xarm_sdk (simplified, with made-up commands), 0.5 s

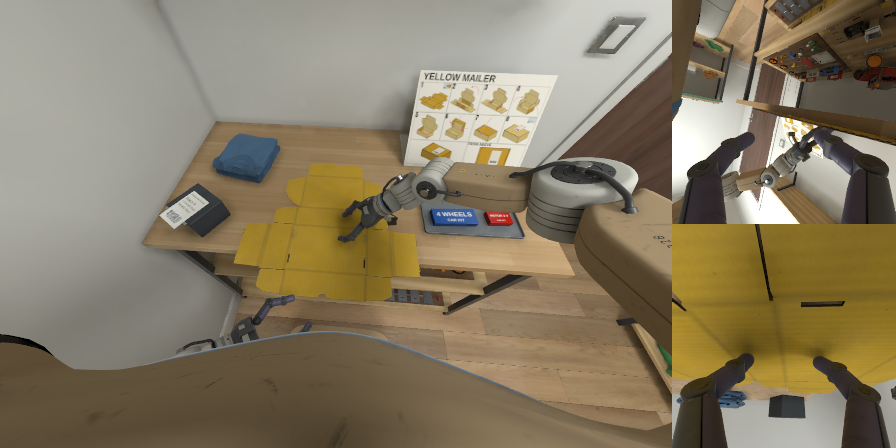R 450 14 23, 5 61 -79, -100 8 0, 68, tips 0 -43 146, 0 42 147. L 189 110 25, 58 -77 -28, 73 64 -25, 68, tips 0 43 146, 0 -42 147. Base. Head 5 57. Camera 86 9 601, 54 4 -84, 8 -100 0
right.set_servo_cartesian([449.8, 14.0, 23.4, 180.0, 38.0, -94.4])
right.set_gripper_position(460)
right.move_thumb(0.0, -43.1, 146.5)
right.move_index(0.0, 41.7, 146.8)
left.set_servo_cartesian([189.2, 110.5, 25.5, -138.7, 68.0, 170.3])
left.set_gripper_position(461)
left.move_thumb(0.0, 42.9, 145.9)
left.move_index(0.0, -42.1, 146.9)
base.move(0.0, 0.0, 0.0)
head.move(4.9, 57.4)

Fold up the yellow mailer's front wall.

right.set_servo_cartesian([449.5, 12.6, 9.5, 180.0, 38.0, -93.9])
right.set_gripper_position(463)
right.move_thumb(0.0, -43.2, 146.5)
right.move_index(0.0, 41.5, 146.8)
left.set_servo_cartesian([214.9, 69.4, 8.4, -180.7, 78.9, 122.4])
left.set_gripper_position(465)
left.move_thumb(0.0, 43.8, 146.7)
left.move_index(0.0, -42.3, 146.9)
